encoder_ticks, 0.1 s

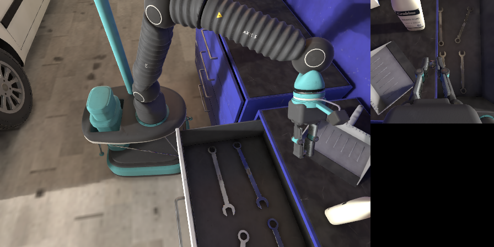R joints 32 14 84 -32 60 60, 525 -422 786, 8 -59 -80, -99 -15 1, 17. Torso joints 134. Camera 215 -638 1272, 1 55 -84, 100 -5 -2
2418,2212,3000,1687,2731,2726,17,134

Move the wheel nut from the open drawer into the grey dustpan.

2389,2241,2957,1731,2691,2623,0,134
